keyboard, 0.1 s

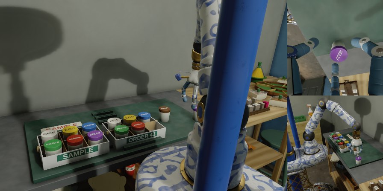R 239 347 912, -1 100 -1, 27 1 96, 76, tips 0 -46 147, 40 23 147, -39 23 147. Base. Camera 453, 2 34 94, 100 -4 0

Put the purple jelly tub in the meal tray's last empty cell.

> d5 w4
